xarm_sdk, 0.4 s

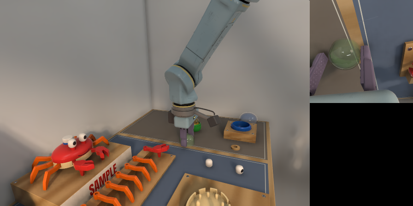R 527 -108 18, 0 0 -100, 0 100 0, 56. Camera 347 394 303, 45 -84 -29, -89 -46 -6
arm.set_servo_cartesian([527.0, -108.1, 17.6, 179.8, -0.2, 179.9])
arm.set_gripper_position(665)

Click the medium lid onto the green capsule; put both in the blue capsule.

arm.set_servo_cartesian([527.0, -108.1, 17.6, 179.9, -0.2, 180.0])
arm.set_gripper_position(457)
